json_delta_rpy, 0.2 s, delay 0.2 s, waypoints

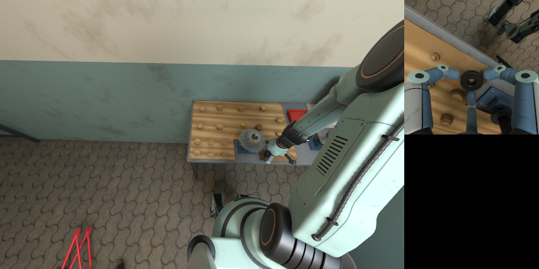R 295 -137 803, 0 0 -100, -3 100 0, 47, tips 0 -32 133, 27 15 133, -27 16 133. Base. Camera 36 212 1507, 46 2 -89, 4 -100 0

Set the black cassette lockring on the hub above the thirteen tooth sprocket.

{"arm": {"position": {"x": -0.1, "y": 0.9, "z": 0.7}, "grip": 0.27, "thumb": {"thumb_x": 0.0, "thumb_y": 0.2, "thumb_z": 0.6}, "index": {"index_x": -2.0, "index_y": -1.0, "index_z": -1.0}, "middle": {"middle_x": 2.0, "middle_y": -1.0, "middle_z": -1.0}}, "base": {"forward": 0.0, "left": 0.1, "turn_left": 0.0}}
